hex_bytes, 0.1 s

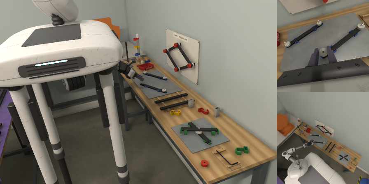R -35 660 1462, 73 64 26, 33 0 -94, 27. Base. Camera 723, -4 47 88, 100 9 0

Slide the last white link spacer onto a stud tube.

7EE80080E800800800FFF800800800
